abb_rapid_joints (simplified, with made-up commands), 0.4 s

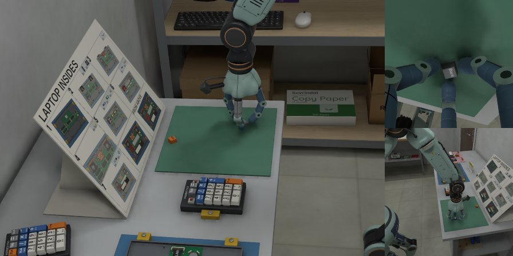R joints 6 32 111 2 30 92, 444 -50 23, -1 0 -100, -16 -99 0, 26, tips 0 -21 147, 18 10 147, -18 10 146. Torso joints 290. Base. Camera 338 1250 960, 14 -80 -59, -99 -12 -8
MoveAbsJ [6.3,31.9,111.3,1.7,30.4,91.8], v10, fine, tool0;
g_MoveTo 25.8;
Set_thumb [0.0,-20.9,146.6];
Set_index [18.1,10.2,146.8];
Set_middle [-18.3,10.4,146.5];
Set_torso [289.8];
Set_base [0.0,0.0,0.0];

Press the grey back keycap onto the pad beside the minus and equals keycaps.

MoveAbsJ [6.2,32.1,111.4,1.7,30.1,91.9], v10, fine, tool0;
g_MoveTo 16.5;
Set_thumb [0.0,-15.9,146.7];
Set_index [13.1,7.2,146.8];
Set_middle [-14.3,8.4,146.5];
Set_base [-0.1,0.0,0.0];
